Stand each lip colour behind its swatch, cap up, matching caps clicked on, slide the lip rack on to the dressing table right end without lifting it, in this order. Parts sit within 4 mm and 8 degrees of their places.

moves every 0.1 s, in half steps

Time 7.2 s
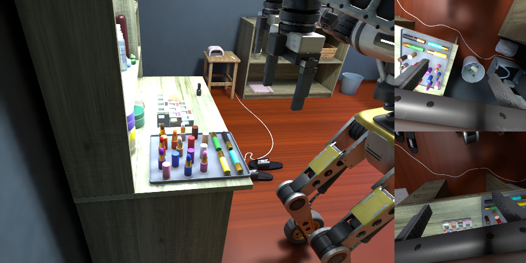C531 R554555456500600500522500403110e575512524 L541551371500600500523500403110e589514319

hold
B505500502
B518500508
B533500516
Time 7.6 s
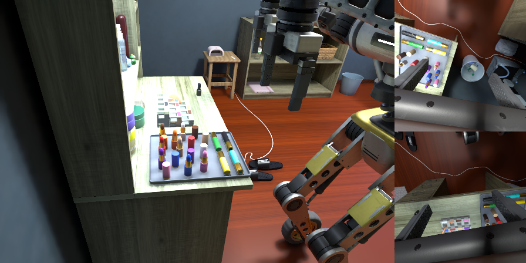C531 R549555454500600500524500403110e571512523 L538551368499600500524500403110e587514318

B545501522
B550501525
L500500498 B548501523
B539501519
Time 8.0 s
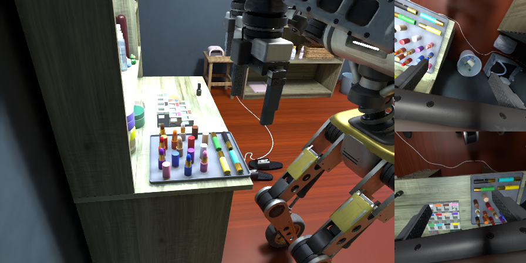C531 R528555442500600500530500405110e544512512 L522551356500600500530500405110e574514309

B524501512
hold
hold
hold
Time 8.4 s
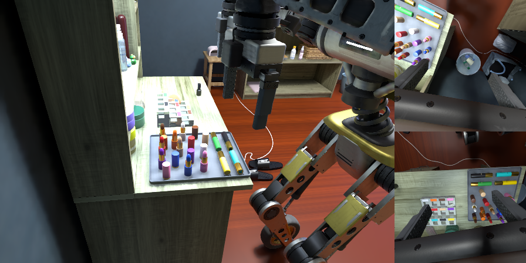C531 R522555438500600500532500405110e536512508 L518551352500600500532500405110e570514306

hold
L498502500
hold
hold
R491512482500502500460 L509472472e523468487
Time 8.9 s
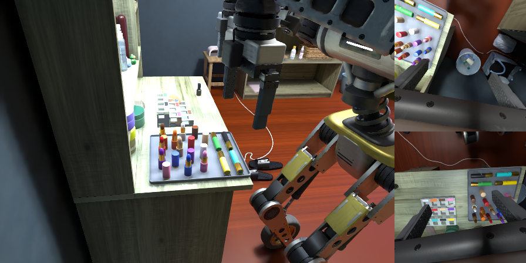C531 R522556438500600500532500405110e536512508 L518551352500600500532500405110e571514306

R482526459500504500460 L519444443e545442476
R475540439500504500460 L521428427e555438475
R467548428500506500460 L522428425e551448480
R464552422500508500460 L523426427e553448486
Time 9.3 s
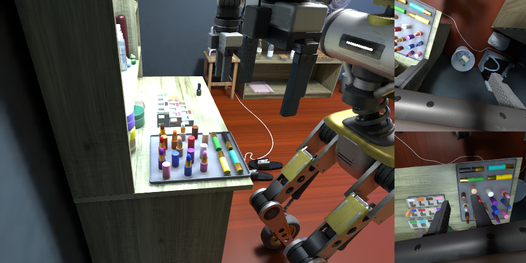C531 R516565424501600501528500404026e528511497 L523535336499600500532500405110e581502301

R464554420500506500487 L523426427e552448492
R464552418498506502500 L523426427e546452498
R462552418498508502500 L521432431e538460502
R462554420500508502500 L517446445e528468505
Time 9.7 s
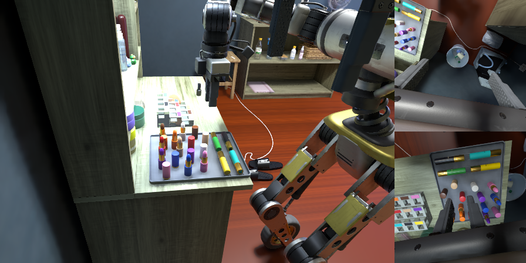C531 R508577406500600500523500403025e519514479 L528519321499600500532501405110e592491300

R462554420500506500500 L512460461e520476507
R462554418498506500500 L507478478e510486504
R464552420498506502500
R466548424498506502500
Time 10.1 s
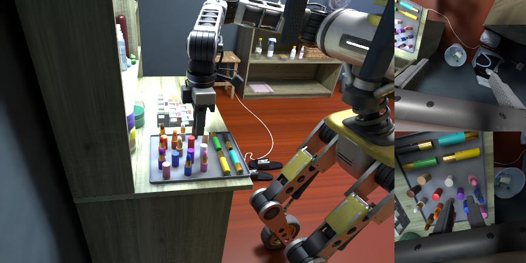C531 R500588389500600500518500402025e515520460 L529515317500600500532500405110e594488301

R469544430498506502500
R476534449500506502500
R484522467
R491510484
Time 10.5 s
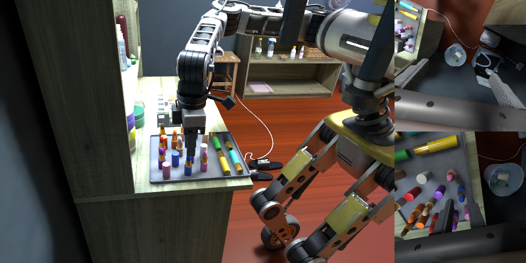C531 R495595379500600501515501401025e516526447 L529515317500600500532500405110e594488301

R496502496498500500500
hold
hold
R498522500
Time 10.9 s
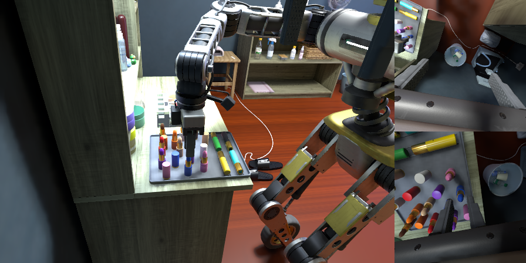C531 R495595379500600500515500401025e516526446 L529515317500600500532500405110e594488301

R498544500
R498548500
R500536500
R500522500
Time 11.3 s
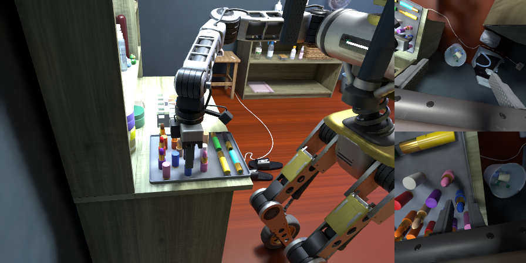C531 R495605379500600500515500401025e516531445 L529515317500600500532500405110e594488301

R500510500
hold
hold
R500500500500500500485
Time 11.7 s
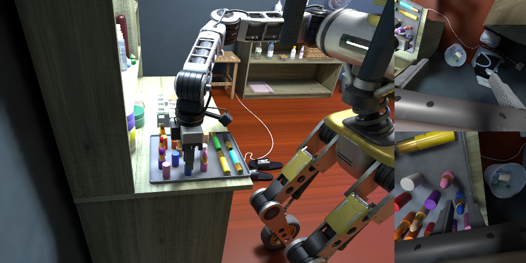C531 R495605379500600500515500401023e516532445 L529515317500600500532500405110e594488301

hold
hold
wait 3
R500474500
R500446500
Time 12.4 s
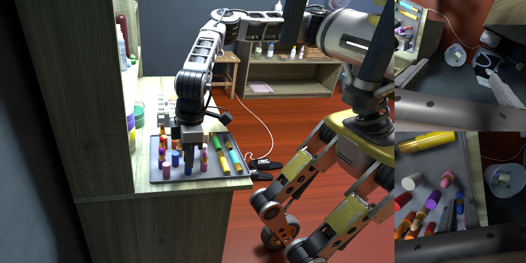C531 R495603379500600500515500401015e516531445 L529515317500600500532500405110e594488301

R500424500
R500412502
R497410518
R492422540
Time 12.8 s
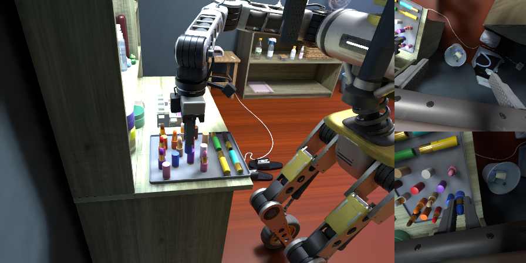C531 R494585380500600500515500401015e516522449 L529515317500600500532500405110e594488301

R485454569
R482486593e500484584
R481502603
R481504603
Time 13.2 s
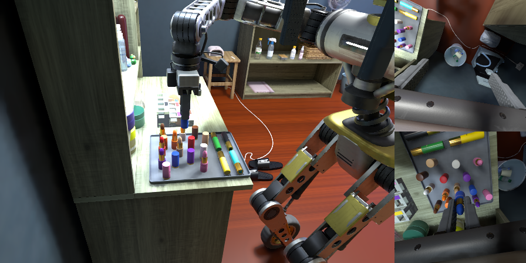C531 R491579399500600499515499401015e516518466 L529515317500600500532500405110e594488301

R479502603
R479502603
R479504603
R479504605
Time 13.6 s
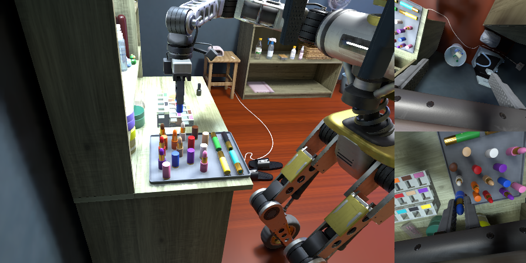C531 R486580422500600499515499401015e520519485 L529515317500600500532500405110e594488301

R481502603e533502572
R481502603e535500566
R479502603
R479502603
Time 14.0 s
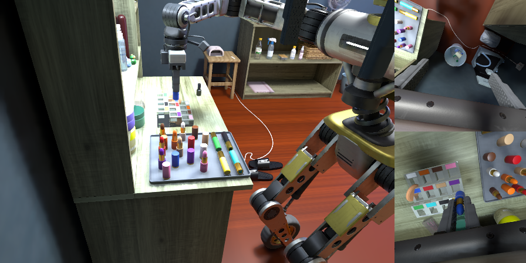C531 R482580445500600499515499401015e528521500 L529515317500600500532500405110e594488301

R479502603
R479504601
R482516593
R484530577
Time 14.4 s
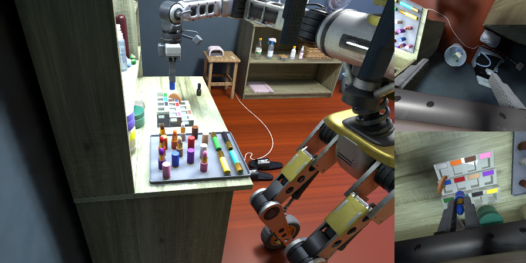C531 R477582467500600499515499401015e535524510 L529515317500600500532500405110e594488301

R490544548
R497552520
R500546504
R500536500
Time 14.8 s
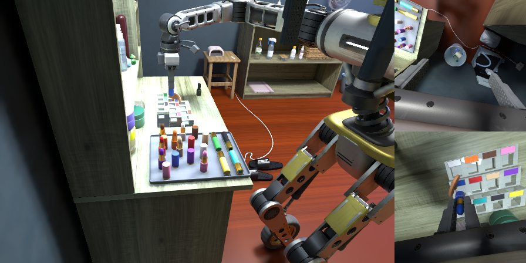C531 R476592473500600500515500401015e536527512 L529515317500600500532500405110e594488301

R500520500
hold
R500500498
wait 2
R500500500
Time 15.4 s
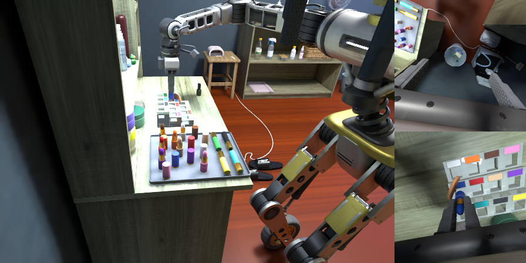C531 R476595473500600500515500401015e536528511 L529515317500600500532500405110e594488301

R500502500
R500506500
R500510498
R500512498e496496496
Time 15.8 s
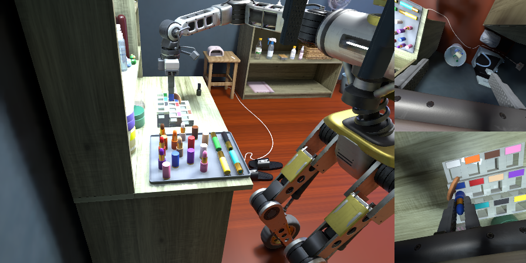C531 R476597473500600500515500401015e536528511 L529515317500600500532500405110e594488301

R500512500
R500510500
R500512500
R500510500
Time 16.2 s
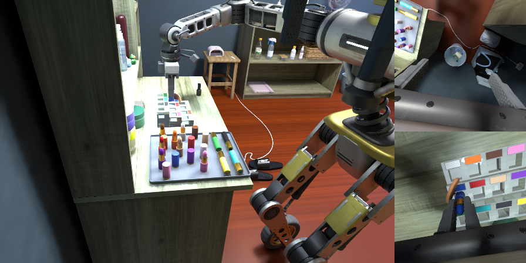C531 R476599473500600500515500401015e536528511 L529515317500600500532500405110e594488301

R500510500
R500510500
R500510500
R500508500
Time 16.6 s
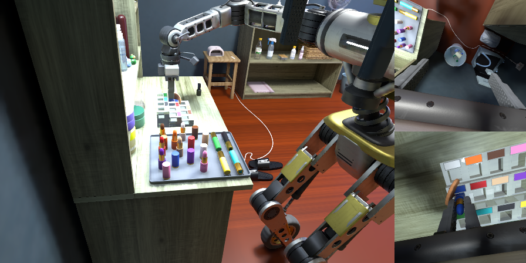C531 R476601473500600500515500401015e535529511 L529515317500600500532500405110e594488301

hold
hold
hold
R500500500500500500510
hold
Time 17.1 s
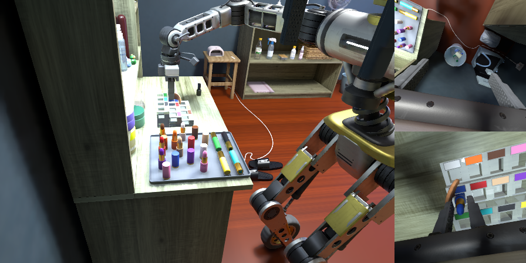C531 R476601473500600500515500401024e535529511 L529515317500600500532500405110e594488301

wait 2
R500498500
R500480500
R500456500
R500432496500502500500
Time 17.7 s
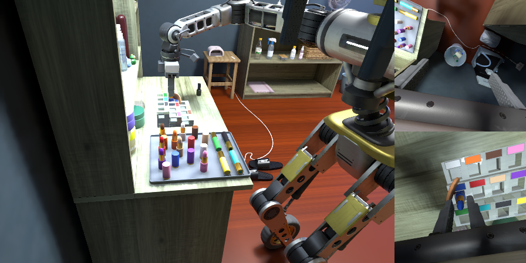C531 R476598473500600500515500401025e536528511 L529515317500600500532500405110e594488301

R501420488500506502500
R500438460500516502500
R499468432500526504500
R496492416500532506500e468486462
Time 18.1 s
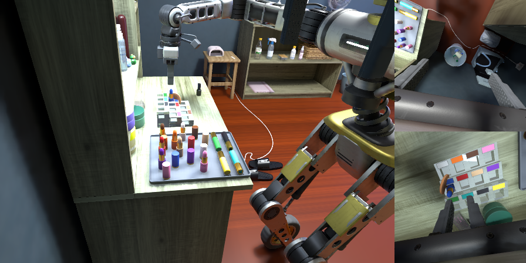C531 R476584464498600500503500400025e534524509 L529515317500600500532500405110e594488301

R496502414500534506500e466484456
R498506414502534504500
R500506414502534504500
R498506414500536506500
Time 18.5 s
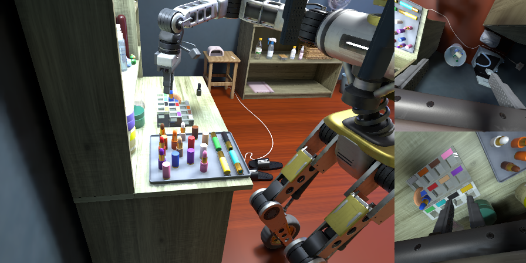C531 R476585445494600502478501403025e526521498 L529515317500600500532500405110e594488301

R498506416500536506500
R498506416502534506500
R498506416502534506500
R500506416502534506500
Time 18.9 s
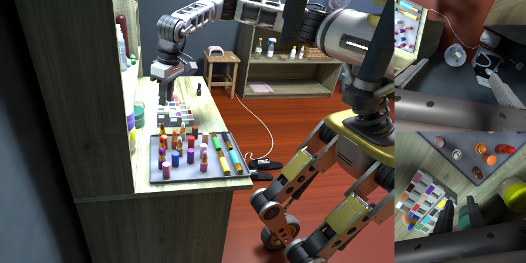C531 R475586427491599505453500412025e519521484 L529515317500600500532500405110e594488301

R500506416502534504500
R498506416504534504500
R500508418504534504500
R500516424504532504500
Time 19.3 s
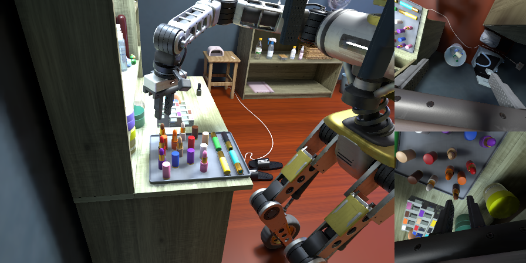C531 R475588408490599511431501427025e515522465 L529515317500600500532500405110e594488301

R499526434502528504500
R500532460502516504500
R499532484500506502500
R500520496
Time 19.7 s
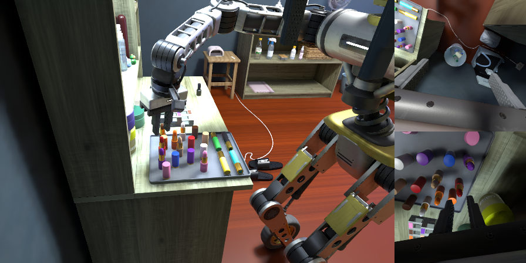C531 R475594398489598514422500438025e515526453 L529515317500600500532500405110e594488301

hold
R500500500
hold
R500502502
R500520500e500504496
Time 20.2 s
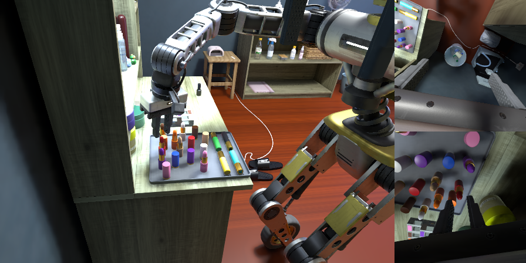C531 R475595398489598513422500438025e515526453 L529515317500600500532500405110e594488301

R500540500e500514494
R500546500e500518494
R500540500e500520496
R500522500
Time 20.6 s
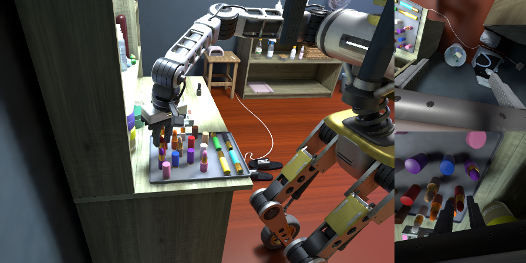C531 R475604398489598513422500438025e515530452 L529515317500600500532500405110e594488301

R500510500
hold
hold
R500500500500500500485
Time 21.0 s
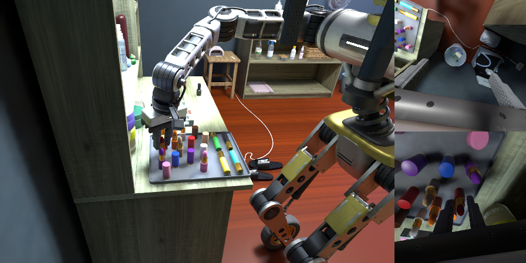C531 R475605398489598513422500438025e515531451 L529515317500600500532500405110e594488301

hold
hold
hold
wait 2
R500474500
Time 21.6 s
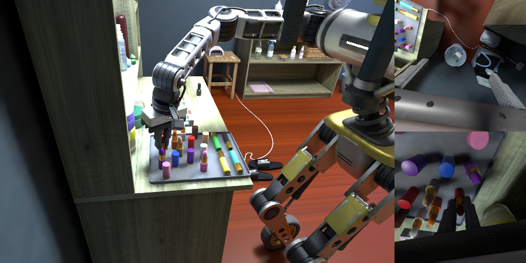C531 R475605398489598513422500438014e515531451 L529515317500600500532500405110e594488301

R500448500
R500424500
R500412502
R501412516500494500500
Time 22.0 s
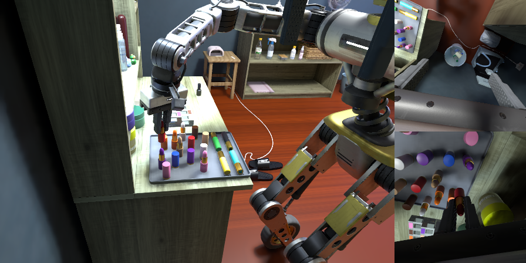C531 R475590399489598513422500438014e515523454 L529515317500600500532500405110e594488301

R502424532500484500500
R501456554500474500500
R501486572502468498500
R500502580502466498500
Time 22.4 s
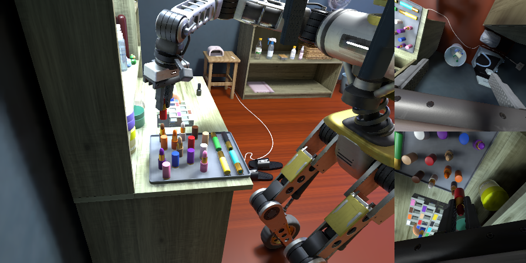C531 R476579410487598511434500425014e516517467 L529515317500600500532500405110e594488301

R502504578500464500500
R502504578500464500500
R502504578500464500500
R502504578500464500500e529500573
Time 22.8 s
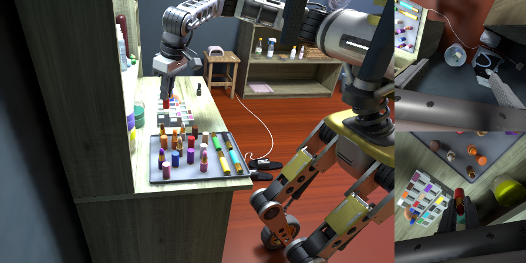C531 R476580427484598507458500409014e521518485 L529515317500600500532500405110e594488301

R502504578500464500500
R502504578500464500500
R502504578502464498500
R502504578502464500500
